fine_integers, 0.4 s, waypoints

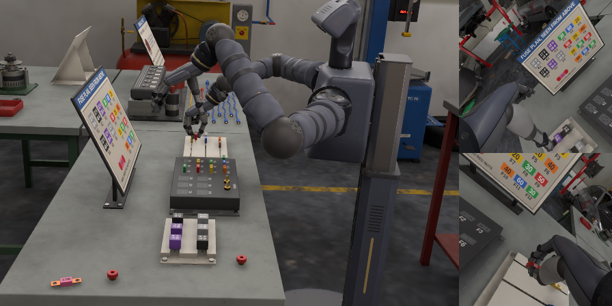R 538 -176 897, 0 0 -100, 97 23 0, 5, tips 15 36 124, 24 55 126, 7 57 126, -10 40 62, -21 40 57. L 461 354 1146, 0 0 -100, -100 0 0, 96, tips 15 12 123, 21 -106 124, 4 -106 125, -13 -107 122, -28 -104 102. Base. Camera 102 1726 1554, 15 -93 -35, -98 -18 5
53765,-17597,89684,19453,24666,81,466,1494,3622,12408,2432,5518,12584,683,5659,12554,-970,4018,6242,-2080,3971,5652,46143,35448,114646,22228,-22188,-2,9600,1511,1204,12307,2108,-10568,12423,401,-10621,12530,-1250,-10690,12154,-2810,-10437,10222,0,0,0

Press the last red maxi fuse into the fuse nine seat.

48136,-8991,90087,19554,24583,63,0,1606,4739,12059,2293,4929,12386,580,5053,12247,-968,4019,5842,-2089,4004,5365,46183,35474,114615,22229,-22183,2,9600,1511,1204,12307,2108,-10568,12423,401,-10621,12530,-1250,-10690,12154,-2810,-10437,10222,0,0,0
